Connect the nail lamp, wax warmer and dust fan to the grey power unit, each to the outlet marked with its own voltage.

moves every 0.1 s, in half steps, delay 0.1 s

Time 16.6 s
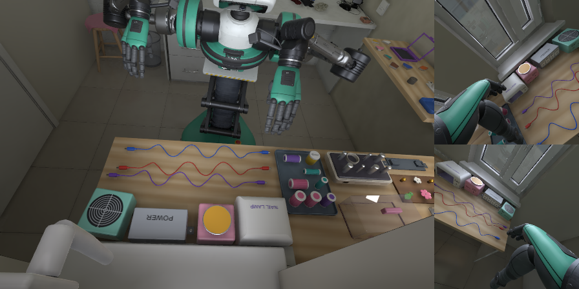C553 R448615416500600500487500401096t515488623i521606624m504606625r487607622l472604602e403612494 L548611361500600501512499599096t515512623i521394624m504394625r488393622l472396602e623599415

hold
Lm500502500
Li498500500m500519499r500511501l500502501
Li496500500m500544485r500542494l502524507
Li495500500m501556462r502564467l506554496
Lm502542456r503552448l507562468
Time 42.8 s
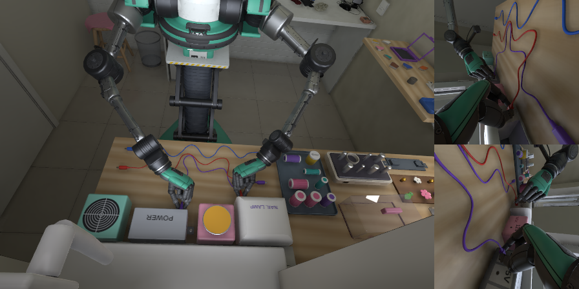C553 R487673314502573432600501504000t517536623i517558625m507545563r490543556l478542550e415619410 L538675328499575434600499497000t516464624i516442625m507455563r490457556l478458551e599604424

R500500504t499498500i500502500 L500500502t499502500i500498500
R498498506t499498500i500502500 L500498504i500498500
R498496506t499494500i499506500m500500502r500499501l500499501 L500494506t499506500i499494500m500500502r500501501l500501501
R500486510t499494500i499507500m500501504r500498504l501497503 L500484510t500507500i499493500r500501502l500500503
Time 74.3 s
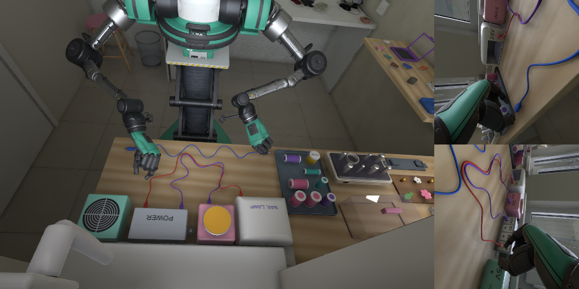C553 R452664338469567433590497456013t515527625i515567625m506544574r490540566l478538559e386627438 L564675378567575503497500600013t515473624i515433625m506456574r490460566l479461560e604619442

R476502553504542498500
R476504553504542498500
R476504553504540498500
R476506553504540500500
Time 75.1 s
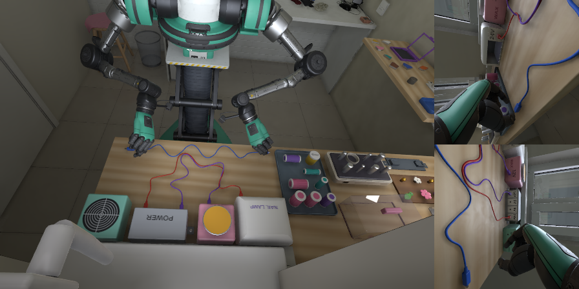C553 R440665361440571462551497414013t515527625i515567625m506544574r490540566l478538559e390638451 L564675378567575503497500600013t515473624i515433625m506456574r490460566l479461560e604619442

R476520547506542498500e518520511
R477526541504542500500
R483532529504540500500
R490534514506536500500
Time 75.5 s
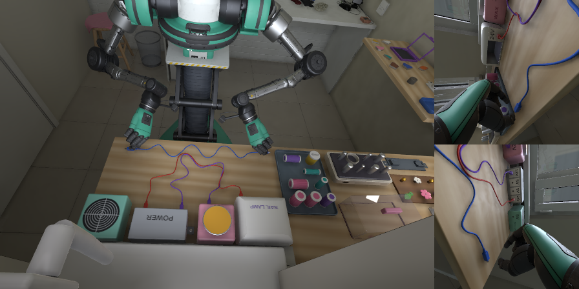C553 R435669371434573483523498403013t515527625i515567625m506544574r490540566l478538559e393642454 L564675378567575503497500600013t515473624i515433625m506456574r490460566l479461560e604619442

R496528504506530500500
R500518498502520500500
hold
R500502500500502500500
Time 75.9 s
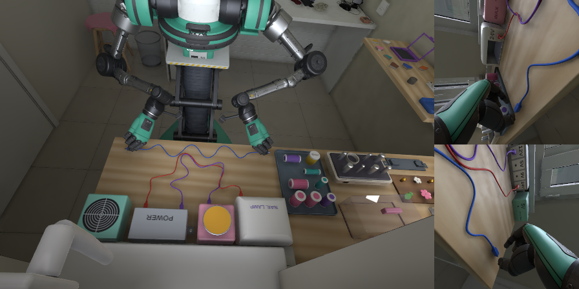C553 R434674372432574497504500400013t515527625i515567625m506544574r490540566l478538559e401646453 L564675378567575503497500600013t515473624i515433625m506456574r490460566l479461560e604619442

hold
hold
R500506500 L500508500
R500514500 L500516500500498500500
R502520500 L498520500
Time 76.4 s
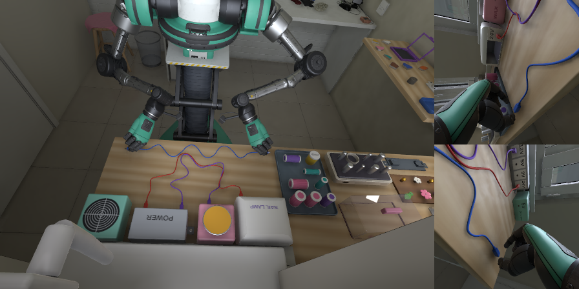C553 R434675372432574497504500400013t515527625i515567625m506544574r490540566l478538559e401647453 L564676378567574503496500600013t515473624i515433625m506456574r490460566l479461560e604620442

R502522502t500504500i500497500 L498520500t500498500i500501500
R500518502t500506500i500495500 L500518500t500495500i500503500
R500512500i500495500 L500512500
R500506500t500505500i501494500 Lt500496500i500504500
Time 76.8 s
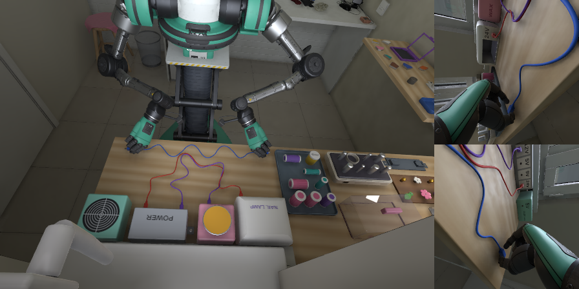C553 R434679373432574497504500400008t515531625i515564626m506544574r490540566l478538559e402647454 L564680378567574503496500600010t515470624i515435625m506456574r490460566l479461560e603621442

Rt500505500i501494500 Lt500496500i500504500
Rt500505500i501494500 L500500502t500496500
Rt500503500i500498500 Lt500496500i501504500
Rt501512495i502488495m500500499r500501499l500501499 Lt500496500i501504500
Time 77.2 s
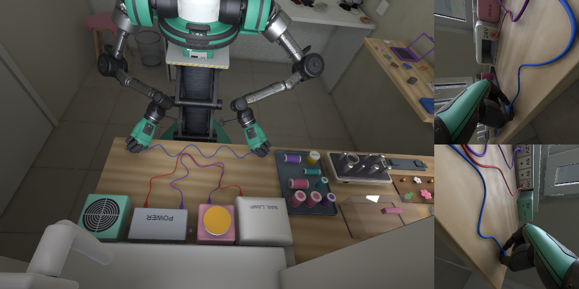C553 R434680372432574497504500400002t515535625i516559626m506544574r490540566l478538559e402647454 L564681378567575503496500600003t515466624i515439625m506456574r490460566l479461560e603622443

Rt502524490i504476489m500500497r500500497l501501498 Lt499496500i500504500
Rt504533483i506468482l501501497 Lt500494498i500506498
Rt504532484m500500497r500500497 Lt502482493i503518493m500500497r500500497l500500498
Rm500500497r500500497l501500498 Lt504471486i506528486
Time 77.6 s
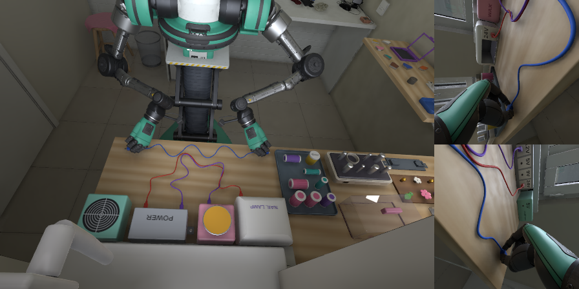C553 R434680373432574497504500400000t514537624i517557625m506544571r490540564l479540557e402647454 L564681378567575503496500600000t515464625i516441625m506456574r490460566l479461560e603622443

Rt506531485m500500497r500500497l500500498 L500496500t504469484i506529484m500500497r500500497l501500497
R500494500m500500497r500500497l500500498 L498488498t504469485i506531484m500500497r500500497
R500488500500498500500 L492478494m500500497r500500497l501499498
R500480498500490500500t507531485m500500497r500501497l500501498 L480466489500508500500m500500497r500500497l500500498
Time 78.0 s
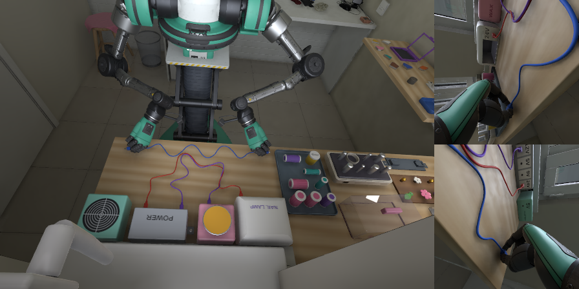C553 R434679373432574497504500400000t513537624i517557625m506544568r490540560l479540554e402647454 L564679378567575503496500600000t515462624i516442625m506456570r490460562l479461556e603621442

R500476496502482500500 L465460481500520500500m500500497r500500497l500500498
R500470492502474500500 L451460472500530500500
R500466486500468498500m500500497r500501498l500501498 L439466466500534500500m500500497r500499497l500499498e489494472
R501470482500464498500 L431474462500536500500
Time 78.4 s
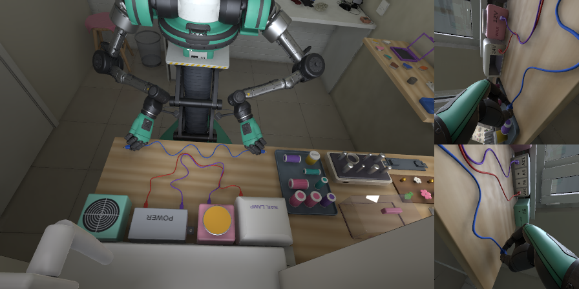C553 R434674371433574488519501402000t514537624i517557625m506544566r490541558l478541553e397645455 L556672373566575493512500599000t515462624i516442625m506456567r490460559l479460554e602621440

R501474478500464500500 L429480462500538500500i506530484m500500497r500499498l500499498
R501478472500466500500t507531485m500501499r500501499 L427488462500538500500
R503482470500466498500e464464491 L427492462500538502500t505469484m500499498r500499499l500499498
R503488468500464498500 L427494462500538502500
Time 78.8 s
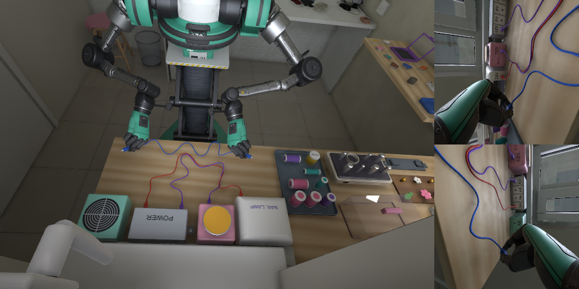C553 R435669365439574471544501410000t514537624i517557625m507545563r490542556l478541551e389639455 L540668364562574475538499593000t515462624i516442625m507456564r490459557l478459552e598621433

R503490466502464498500 L427496462500538502500
R501492464502464498500 L427498462500538502500t505469485r499499499
R501494464500464498500 L427498462500538500500e477494471
R501496466500466498500 L427496462500538500500
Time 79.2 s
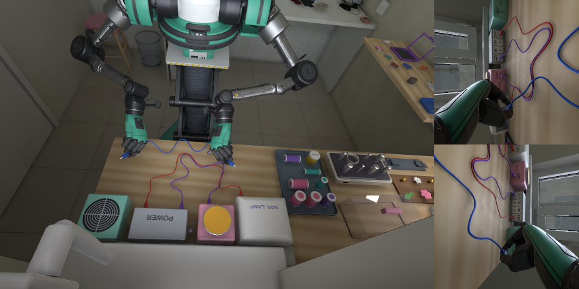C553 R436667357449575457566502425000t514537624i517557625m507545563r490542556l478541551e383632453 L524667355553575460562499579000t515462624i516442625m507455563r490458556l478458551e592622428

R501496466500466500500 L427496462500538502500
R503496464500464500500 L429498462502538504500
R503496464500464498500 L429496460500538502500
R501498464502464498500 L429496458500538502500
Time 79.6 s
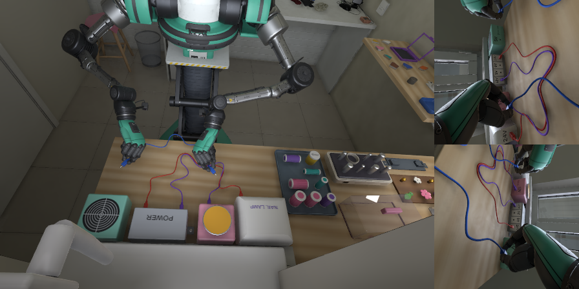C553 R437666349461575446583502444000t514537624i517557625m507545563r490542556l478541551e379625450 L508667347540575448581498559000t515462624i516442625m507455563r489457556l478458551e586621421

R501498464502464498500 L431498458500538502500
R501498464500464498500t508531485i506469484r499501500 L432498454500538502500e467478465
R501500464500466498500 L434502452502538502500
R499502462500466498500 L438502446502538502500
